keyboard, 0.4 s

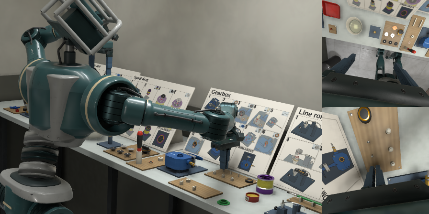R 264 586 1813, 1 100 0, -75 1 -66, 5. L -232 285 2043, 0 100 0, 64 0 -76, 110. Base. Camera 1416, 1 20 98, 100 -5 0

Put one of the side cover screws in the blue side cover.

R> a5 r25 s1
